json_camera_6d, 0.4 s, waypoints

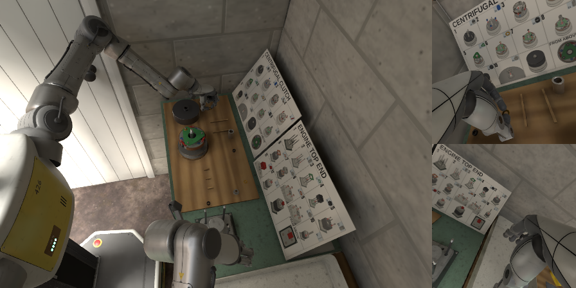R 14 282 695, -3 58 82, 100 -4 6, 104, tips 9 -10 133, 25 112 135, 7 113 135, -11 113 131. L -30 -168 1278, 7 67 74, -86 41 -29, 0, tips 18 -39 122, 19 -63 124, 7 -47 74, -11 -45 66. Base. Camera 1041, 2 -57 -82
{"right": {"position": [0.014, 0.282, 0.695], "rotation": [-0.068, -0.816, 0.574, 0.997, -0.041, 0.060], "gripper": 0.104, "thumb": [0.009, -0.010, 0.133], "index": [0.025, 0.112, 0.135], "middle": [0.007, 0.113, 0.135], "ring": [-0.011, 0.113, 0.131]}, "left": {"position": [-0.030, -0.168, 1.278], "rotation": [0.500, 0.620, -0.605, -0.864, 0.410, -0.293], "gripper": 0.000, "thumb": [0.018, -0.039, 0.122], "index": [0.019, -0.063, 0.124], "middle": [0.007, -0.047, 0.074], "ring": [-0.011, -0.045, 0.066]}, "base": [0.000, 0.000, 0.000]}

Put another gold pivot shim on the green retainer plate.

{"right": {"position": [0.014, 0.282, 0.695], "rotation": [-0.068, -0.817, 0.573, 0.997, -0.042, 0.059], "gripper": 0.104, "thumb": [0.009, -0.010, 0.133], "index": [0.025, 0.112, 0.135], "middle": [0.007, 0.113, 0.135], "ring": [-0.011, 0.113, 0.131]}, "left": {"position": [-0.041, -0.132, 1.226], "rotation": [0.047, 0.720, -0.693, -0.999, 0.035, -0.032], "gripper": 0.000, "thumb": [0.018, -0.041, 0.121], "index": [0.019, -0.061, 0.123], "middle": [0.007, -0.047, 0.074], "ring": [-0.011, -0.044, 0.066]}, "base": [0.000, 0.000, 0.000]}
